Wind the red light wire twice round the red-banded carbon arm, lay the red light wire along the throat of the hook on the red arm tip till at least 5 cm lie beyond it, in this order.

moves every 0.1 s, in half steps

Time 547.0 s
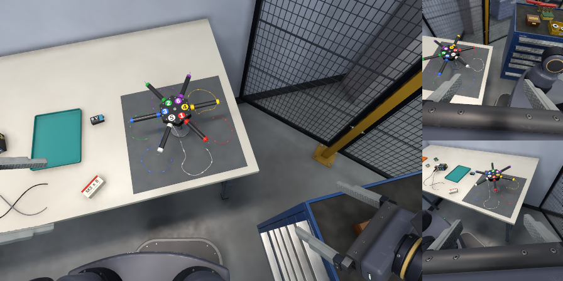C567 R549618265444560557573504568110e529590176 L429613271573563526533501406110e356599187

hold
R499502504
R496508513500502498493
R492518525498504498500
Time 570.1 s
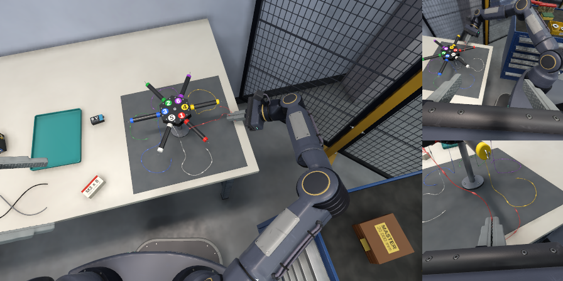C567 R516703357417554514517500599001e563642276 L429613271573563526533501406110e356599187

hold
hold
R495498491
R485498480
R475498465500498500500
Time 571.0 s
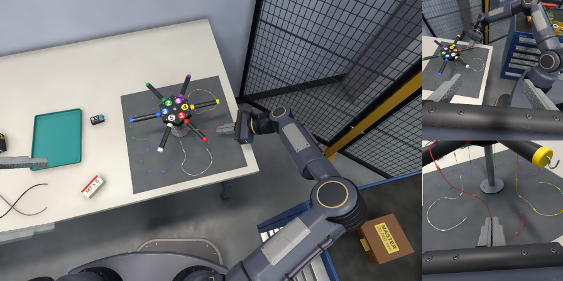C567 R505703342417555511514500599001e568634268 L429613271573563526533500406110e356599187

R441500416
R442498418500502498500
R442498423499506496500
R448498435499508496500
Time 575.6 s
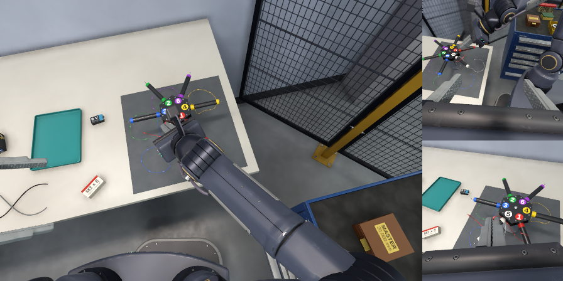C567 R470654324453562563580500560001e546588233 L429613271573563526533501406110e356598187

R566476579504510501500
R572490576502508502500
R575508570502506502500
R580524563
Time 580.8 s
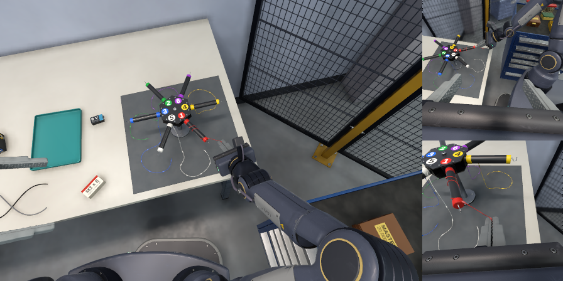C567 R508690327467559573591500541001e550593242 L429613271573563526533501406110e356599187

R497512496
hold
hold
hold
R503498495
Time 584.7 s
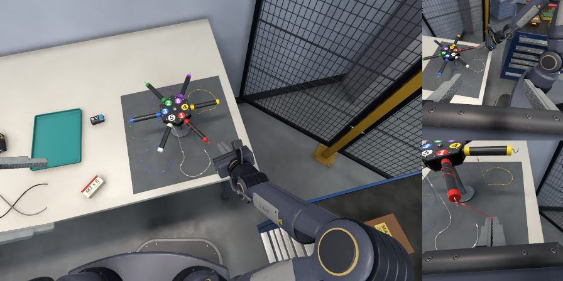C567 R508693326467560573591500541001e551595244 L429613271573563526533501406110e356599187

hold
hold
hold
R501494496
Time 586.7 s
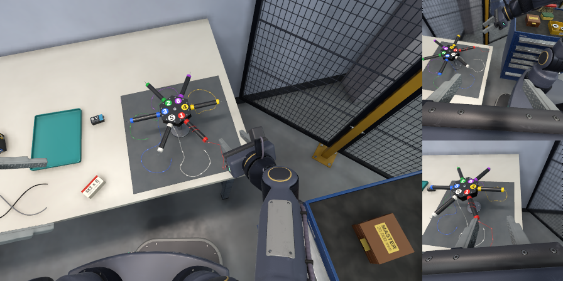C567 R514656317467560573591500541050e516577211 L429613271573563526533501406110e356599187

hold
hold
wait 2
R502500498
hold
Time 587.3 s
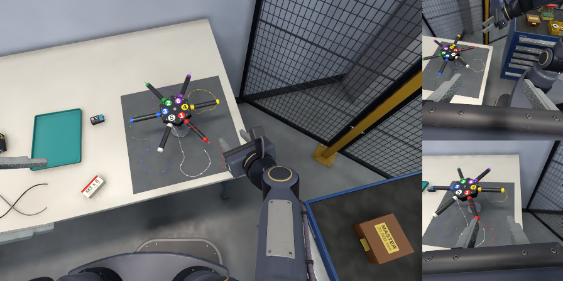C567 R514655317467560573591500541050e517577211 L429613271573563526533501406110e356599187

R502500500
hold
hold
hold
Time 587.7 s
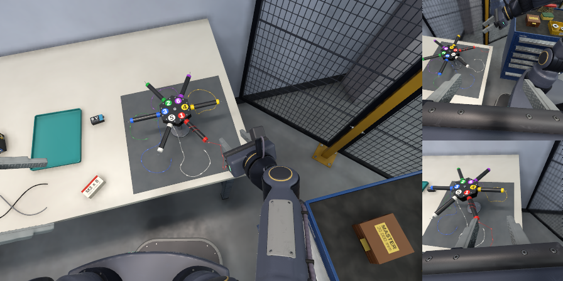C567 R514655317467560573591500541050e517577211 L429613271573563526533501406110e356599187

hold
hold
hold
hold
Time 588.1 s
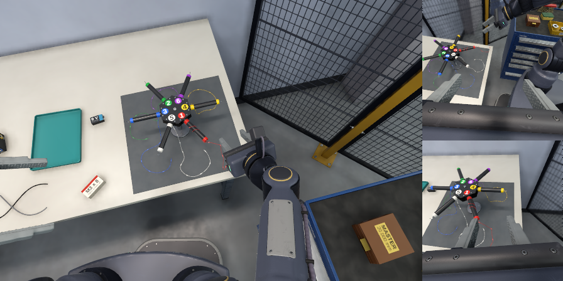C567 R514655317467560573591500541050e517577211 L429613271573563526533501406110e356599187

hold
hold
hold
hold
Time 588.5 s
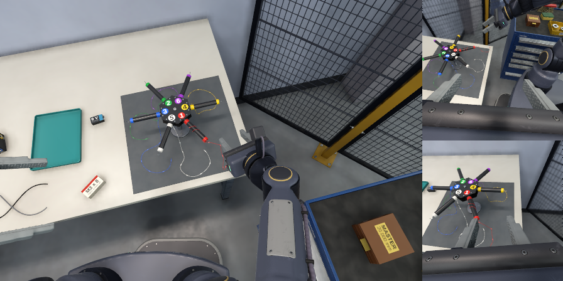C567 R514655317467560573591500541050e517577211 L429613271573563526533501406110e356599187

done
